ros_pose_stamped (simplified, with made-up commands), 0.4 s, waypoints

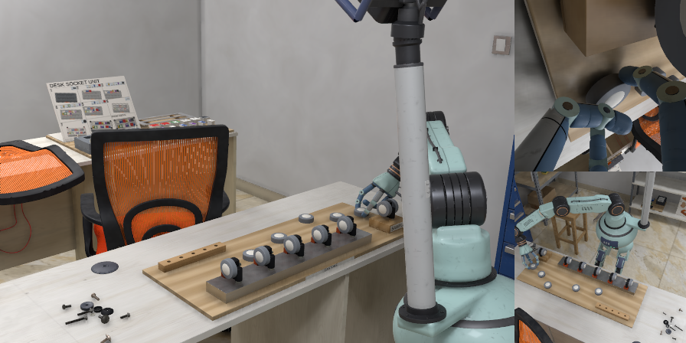R 486 -389 26, 31 52 -80, 40 69 60, 42, tips 0 23 114, 30 13 149, -29 12 149. Base. Camera -651 1129 748, 71 -64 -30, -67 -75 2
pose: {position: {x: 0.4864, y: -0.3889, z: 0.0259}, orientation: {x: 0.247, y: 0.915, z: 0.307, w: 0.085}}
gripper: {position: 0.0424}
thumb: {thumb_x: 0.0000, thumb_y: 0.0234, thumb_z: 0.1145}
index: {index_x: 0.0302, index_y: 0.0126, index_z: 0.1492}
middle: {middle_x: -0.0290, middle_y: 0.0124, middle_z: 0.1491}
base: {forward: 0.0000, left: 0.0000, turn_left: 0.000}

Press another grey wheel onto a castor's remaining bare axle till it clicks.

pose: {position: {x: 0.4725, y: -0.3645, z: 0.1237}, orientation: {x: 0.402, y: 0.855, z: 0.328, w: -0.002}}
gripper: {position: 0.0279}
index: {index_x: 0.0161, index_y: 0.0093, index_z: 0.1460}
middle: {middle_x: -0.0143, middle_y: 0.0086, middle_z: 0.1453}
base: {forward: -0.0001, left: 0.0000, turn_left: 0.000}
